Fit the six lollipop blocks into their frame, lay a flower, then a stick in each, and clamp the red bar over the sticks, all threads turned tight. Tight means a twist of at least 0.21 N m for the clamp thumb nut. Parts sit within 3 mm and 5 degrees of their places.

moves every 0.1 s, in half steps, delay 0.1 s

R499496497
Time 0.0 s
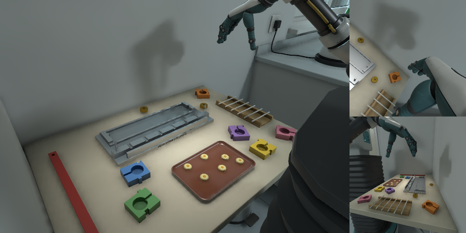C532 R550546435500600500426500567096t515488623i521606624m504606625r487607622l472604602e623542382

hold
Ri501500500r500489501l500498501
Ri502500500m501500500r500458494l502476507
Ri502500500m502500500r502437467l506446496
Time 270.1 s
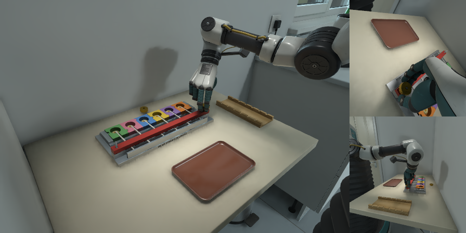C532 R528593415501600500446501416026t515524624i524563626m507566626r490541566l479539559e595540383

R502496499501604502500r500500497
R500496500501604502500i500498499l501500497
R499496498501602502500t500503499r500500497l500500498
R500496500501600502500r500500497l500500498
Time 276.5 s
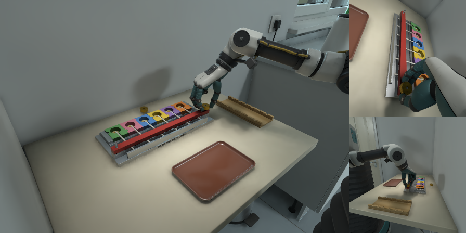C532 R528593415501600500401501490023t514527624i524564625m506566626r490540561l479540555e619549378

R502496499501602502500
R502496499501604502500m500496499r500501499l500501499
R502496499503610501500
R502496499502612499500
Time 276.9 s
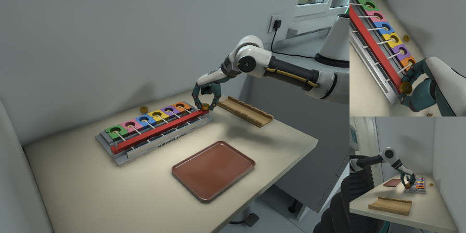C532 R528593415500600499420500559024t515527624i524565626m507566626r490542560l478541554e617558363

R502496499502618499500
R502496499501622497500
R503496498502624496500
R503496498502626496500
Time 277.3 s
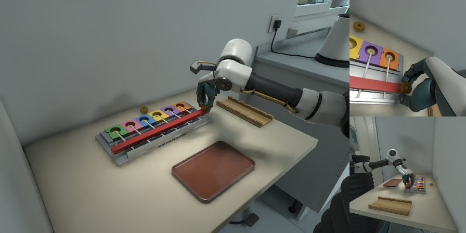C532 R528593416499600499491501600024t515527624i524565626m507566626r490542559l478541554e598560350

R502496496501624497500
R502494496501620497500
R502494496501600497500i499496499
R502494496502576499500t500504500
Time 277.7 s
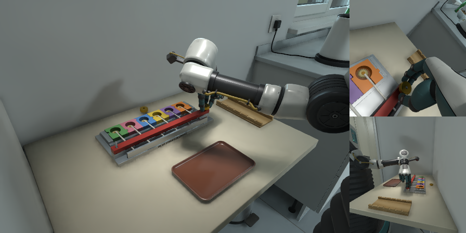C532 R528593416500600500566500575023t516526624i524564626m507565626r490542559l478541554e578551351

R502494496502542499500
Rr500500501l501499501
R502494496500502500500
hold
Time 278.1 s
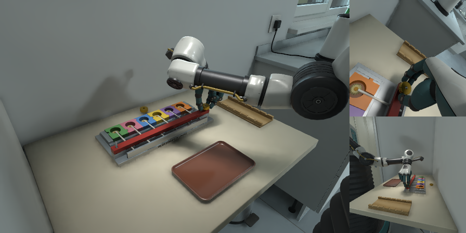C532 R528593416500600500579500561024t516526625i524564626m507565626r490542560l479540555e574548353

Rt499506499i499495499
Rt499504499i499497499m500498499r500500499
R502496496500496500500t500501500i500499500m500499500r500500499
R502496496500486500500t500498500i500501500m500501500r499500500
R501496497500464500500t500496500i500504500m500504500r500500501
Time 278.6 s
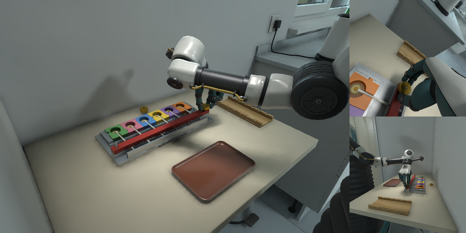C532 R528593416500600500577500563025t516525625i524565626m507565626r490542560l479540555e574549353

R501498497500438500500t500496500i500504500m500505500
R501498497500408500500t500498500
R501498497500388500500i500502500r500500502l500500502
R502496499500380500500t500501500r500499503
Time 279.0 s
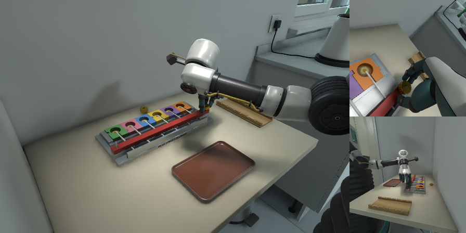C532 R528593415501600499529500596033t516522625i524569626m507570626r490542561l479540555e588557349

R502496499501380502500r500498503
R500496500501378502500t499502500r500499503l500500502
R499496498501380502500
R499494498501384502500l500500502
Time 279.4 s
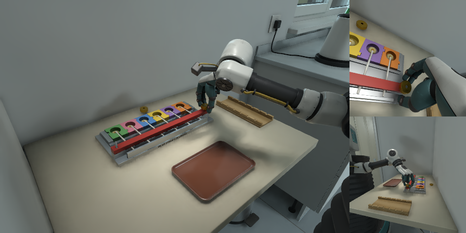C532 R528593416501600500447500585032t515523625i524570626m507570626r491540565l479540558e609561355

R499496496498386501500
R499496496498392501500r500500501l500499501
R499496498498396501500
R500494500498400501500
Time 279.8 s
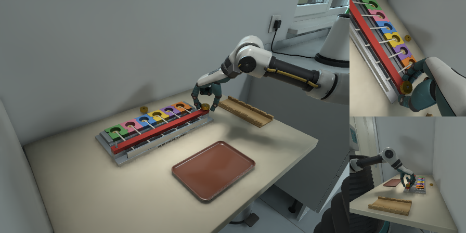C532 R528594415501600501403501524031t515524625i524570626m507570626r491540566l478539559e621554371

R500494500498400501500
R499496498497402499500
R499496498497400499500
R499494498497396499500
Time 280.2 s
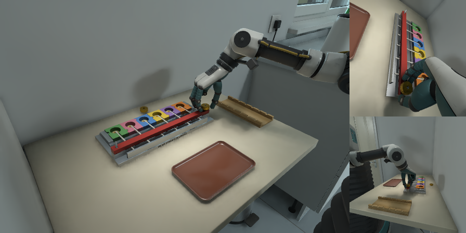C532 R528594415501600501411501455031t515524625i524570626m507570626r491540566l478539560e612546382

R499494498498394501500
R499494498500394500500i499500500
R501496497500400500500
R502494496499412498500
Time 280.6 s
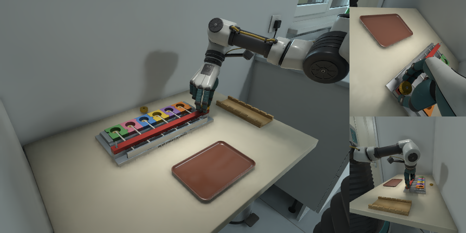C532 R528594416499600501463500407031t515524625i524570626m507570626r491540566l478539560e588537382

R504494495499436498500
R504492495501466497500
Rt500500499
hold
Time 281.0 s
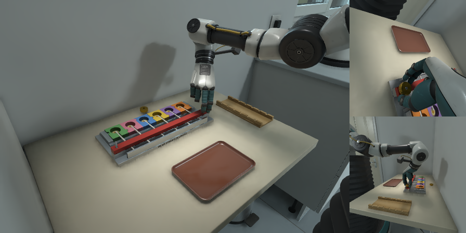C532 R528593415500600500492500400032t515523625i523570626m507570626r491540566l478539560e576531381

hold
hold
R501496497500504500500t500504500i500494499m500494499
R501496497500510500500
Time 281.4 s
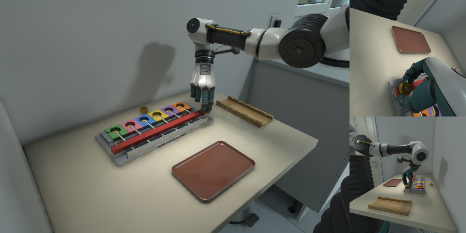C532 R528593415500600500491500400030t515524624i523569626m507569626r491540566l478539560e576531381

R502498499500528500500t500499500i500494500m500494500
R502498496501548502500i500498500m499500500
R503498498503572501500t500505499i500500499m500499499r500500499
R503496498500590500500t501507499i500499499m500498499r500500497l501500498
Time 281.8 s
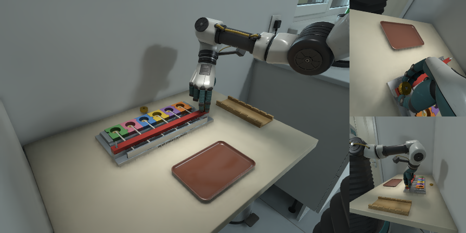C532 R528593415501600501461501408026t515524624i524565625m506565625r491540566l478539560e589538382

R502494499498602501500
R501494497499604503500m500497499r500500497l501500497
R499496496501604502500i499497499r500500497
R499496496501604502500m500496498l500500498
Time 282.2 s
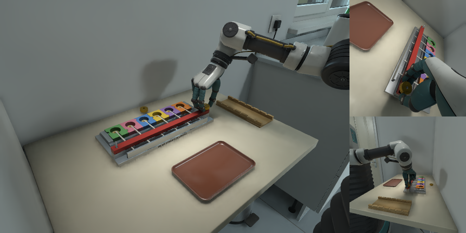C532 R528593415501600500410501456024t515526624i524565625m507566625r491540562l479539556e612546382

R501496497501600502500r499501498l500501498
R501496497501600502500i500498500r499501498
R500496500501602502500
R500496500503606501500r500501499l500501499
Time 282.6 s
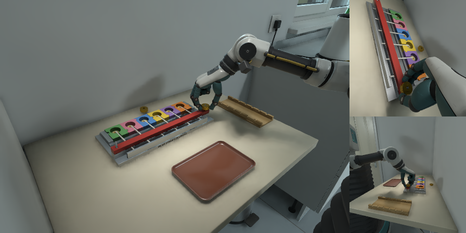C532 R528593415500600499403500526024t515527624i524565625m507567625r490541560l479540555e621553371

R500496500502608499500r500501499
R500496500502612499500
R503496501502618499500
R502496499502620499500
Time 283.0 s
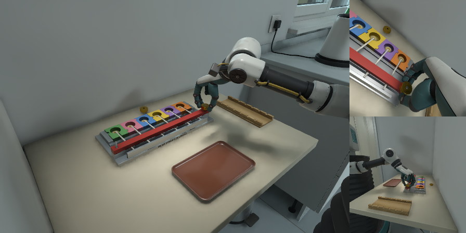C532 R528593416500600499450501586024t516527624i524566625m507567625r490542559l478541554e609561355

R502496499502624499500
R501496497501626497500i499497499
R501496497501624497500
R501496497501618497500
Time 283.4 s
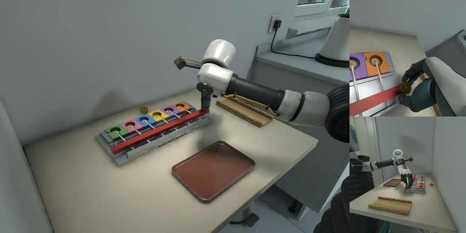C532 R528593416499600500535501594024t515527624i524566625m507565625r490542559l478541554e587557349

R501496497502600499500
R501494497502576499500
R502494496500542500500
hold
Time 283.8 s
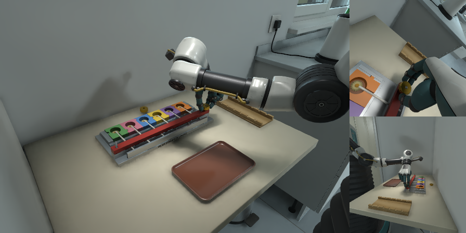C532 R528593416500600501579500561024t515526624i524565625m507565625r490542559l478541554e574548353

hold
Rm499498500
R501494497500496500500t500502500i500499500m500499500
R501492497500492500500t500499500i500501500m500501500
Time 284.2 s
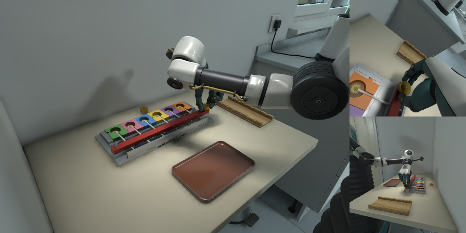C532 R528593416500600500579500561024t515526624i524566625m506565625r490542559l478541554e574548353

R501486497500480500500t500498500i500502500m501503500
R501480497500468500500t500496500i500504500m500504500
R501470497500450500500t500493500i500508500m500508500r500500502l500500502
R504462502500440500500m500507500l501498503
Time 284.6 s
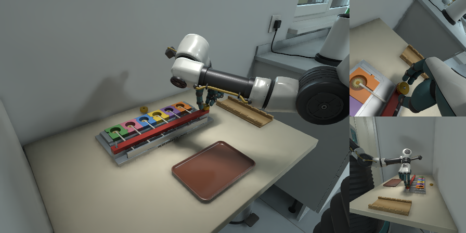C532 R528590415500600500564500577033t515522624i524571625m507570625r490542560l478541554e578552351

R514462524500458500500m500505500
R526468545t500499500r500500502l501499503
R530480557l500500502
R527492549r500500502l500500502
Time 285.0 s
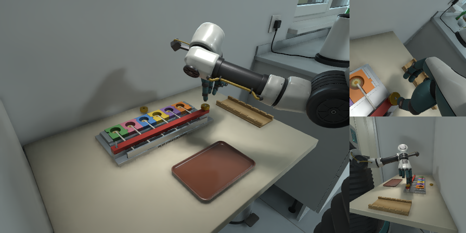C532 R532584423500600500548500588042t515518624i524575625m507575625r490541562l479539558e585553357

R517496527r500500502l500500502
R507496507r500500502
hold
Rr500499501
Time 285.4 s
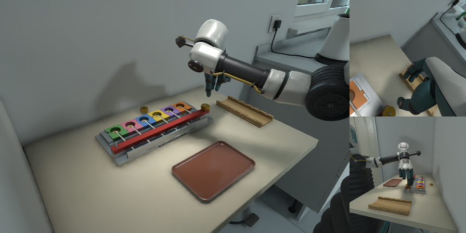C532 R534584427500600500548500588042t515518624i524575625m507575625r490541565l479539560e586553359

Rr500499501 B500500501
B502501509
B505502523
B508503540
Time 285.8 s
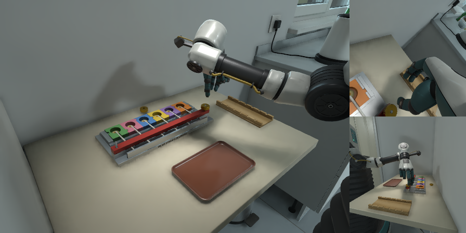C532 R530584425500600500546500589042t515518624i524575625m507575625r490540566l479539560e583553359

B511505555
B513506566
B514507570
B515507571
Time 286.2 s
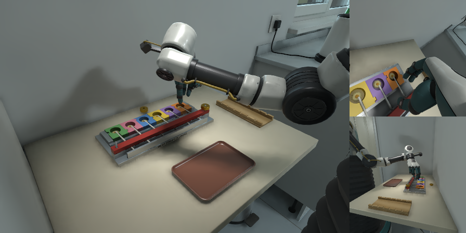C532 R500584409500600500530500595042t515518624i524575625m507575625r490540566l479539560e565553353

B514506568
B512505560
B509504546
B506503531
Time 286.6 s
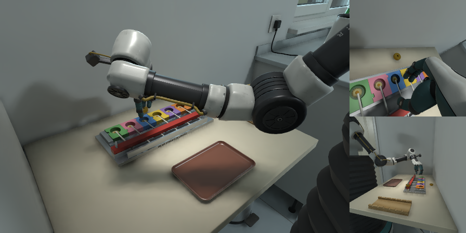C532 R475584389501600500513500599042t515518624i524575625m507575625r490540566l479539560e548553345

B502501514
hold
hold
hold
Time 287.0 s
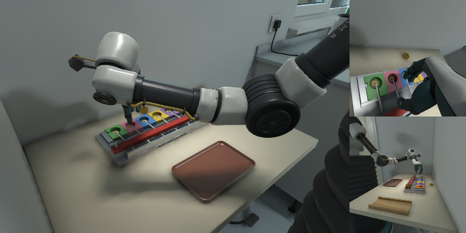C532 R472584386500600500510500599042t515518624i524575625m507575625r490540566l479539560e547553344

hold
hold
hold
hold
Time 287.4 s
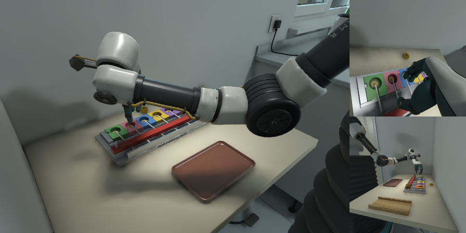C532 R472584386500600500511500599042t515518624i524575625m507575625r490540566l479539560e546553344

hold
R505502534
R507508572500502500500
R511514610500504500500
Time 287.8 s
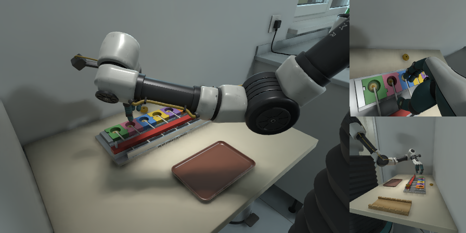C532 R472585393501600500511500599042t515518624i524575625m507575625r490540566l479539560e547552349

R512516628
R514518636500504502500
R512524626
R508540588
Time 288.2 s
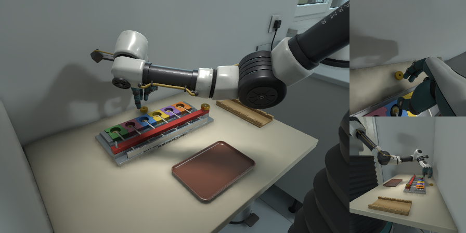C532 R475590420500600499514501599042t515518624i524575625m507575625r490540566l479539560e546545364

R506552548
R503538516
hold
hold
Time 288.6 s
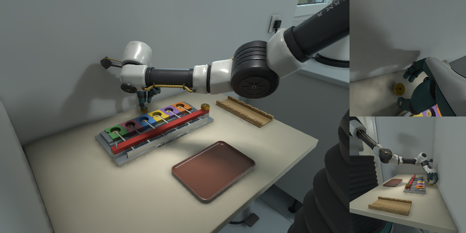C532 R475598427500600499513501599042t515518624i524575625m507575625r490540566l479539560e544543364

hold
R498516498502502500500t500505500i500495500m500495500
R494532499
R495526497i500495500m500495500
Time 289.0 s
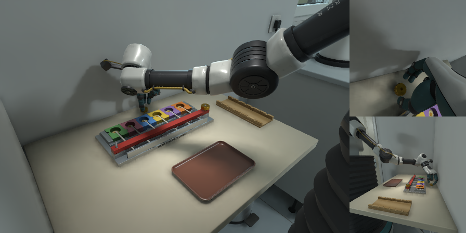C532 R474602427500600500514500599034t515522624i524571625m507571625r490540566l479539560e542542363

Rt500504500i500495500m500495500
Rt500504500i500495500m500495500
Rt500504500i500495500m500495500
Rt500504500i500495500m500495500
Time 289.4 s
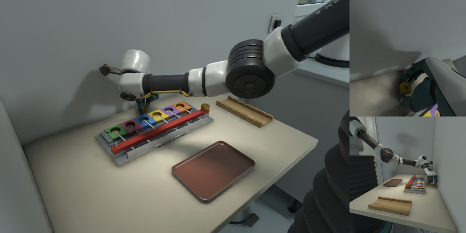C532 R474603427500600500514500599026t515525624i524566625m507566625r490540566l479539560e541542362

Rt500499500i500497500m500501500
Rt500508498i499497499m500497499l500500499
Rt501517495i499494498m499493497r500500497l501500497
Rt502520494i499493497m499491496
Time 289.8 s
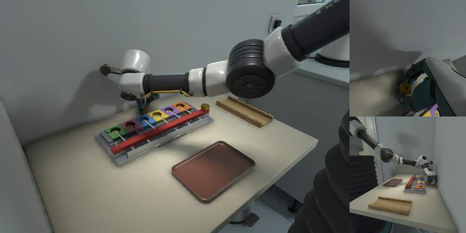C532 R474603427500600500514500599023t515526624i524564625m506565625r490540565l479539559e541541362

R502490498t502518495r500500497l501500497
R504468497t502518495i498491497m500491496r500500497l501500497
R504444497500498500500m500491497
R500428490500486500500t501519495r500500497l500500498
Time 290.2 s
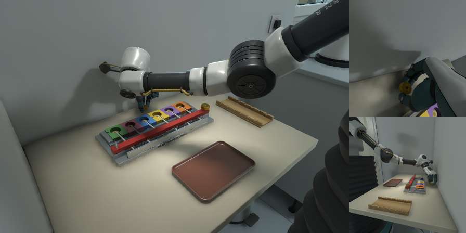C532 R474598427500600500514500599022t516527624i524564625m506565625r490540561l480539555e543542364

R500426480500472500500t501520494i499490497m500490497r500500497l500500498
R499438467500452500500t501520494m500490496l500500498
R497454456500436500500r500501498l500501498
R493468446500424500500i498490497
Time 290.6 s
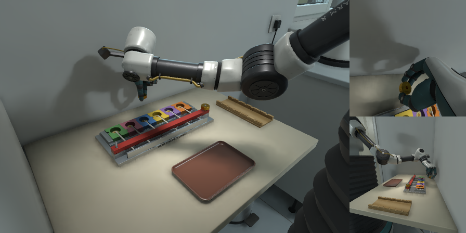C532 R473586421500600501483499598022t516528624i524564625m506565625r491540558l479539553e554546369

R492478442500416500500
R491486438500408500500r499501499l500501499
R493492436498404500500
R490494435498402500500
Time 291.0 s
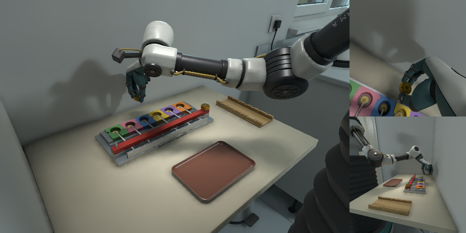C532 R472584409501600501428500569022t516528624i524564625m506565625r490541557l478541551e568547376

R490496435498402500500t500520494r500501499l500501499
R490496433498402500500
R490496435498402500500
R488494435498402500500
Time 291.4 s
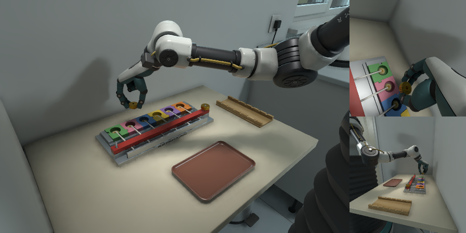C532 R470584395501600501400501506022t515528624i524564625m506565625r490542556l478542551e573543382

R488494435498402500500
R488494435498402500500
R488496433498400500500
R488494435498402500500
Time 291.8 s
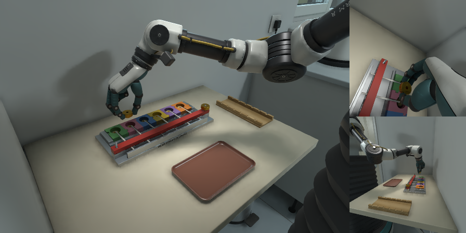C532 R468583382501600501419501441022t515528624i524564625m506565625r490542556l478542550e563541381

R488494433498400500500
R490494433498400500500
R490494433500404500500
R492494444500420500500
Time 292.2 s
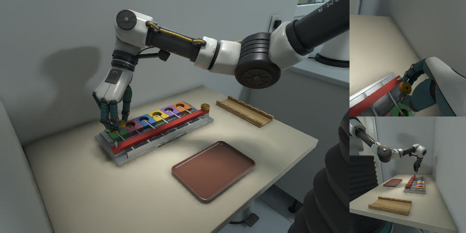C532 R465583369500600500476500403022t515528624i524564625m506565625r490542556l478542550e543539368

R495494456500438500500
R501494477500464498500
R502494491
hold
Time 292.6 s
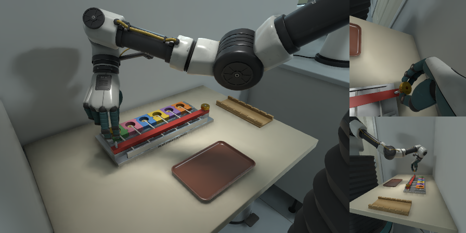C532 R464583363500600500506500400022t515528624i524564625m506565625r490542556l478542550e533536361

hold
hold
hold
R502510498
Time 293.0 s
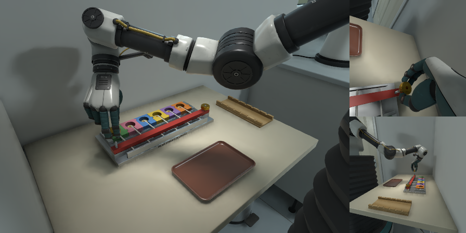C532 R464583364500600500505500400022t515528624i524564625m506565625r490542556l478542550e533535361

R502522500
R502524500
R502516500502500502500
R502510498
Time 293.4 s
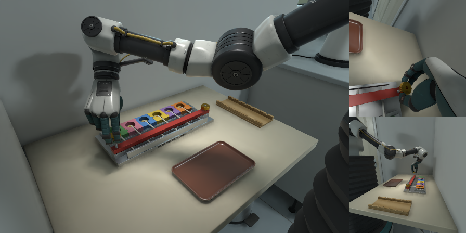C532 R464588364500600500505500400022t515528624i524564625m506565625r490542556l478542550e533536360

R502504498
R501500496
R501500496
hold
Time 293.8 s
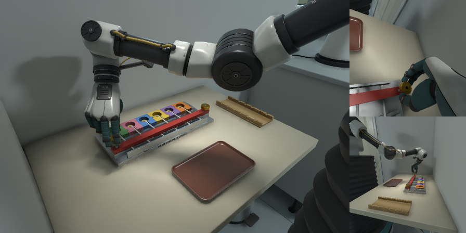C532 R464589364500600501505501400022t515528624i524564625m506565625r490542556l478542550e532536359

R504498497t502520494r500501500
R506498499
R504498499
R502498500
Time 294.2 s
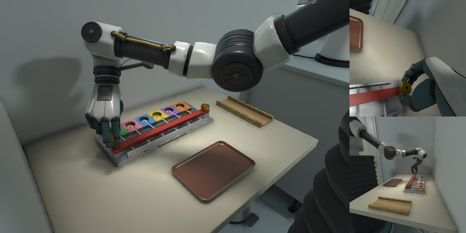C532 R464590364500600501505501400022t515528624i524564625m506565625r490543556l478542550e533536359

R500496500
R502498498
hold
hold
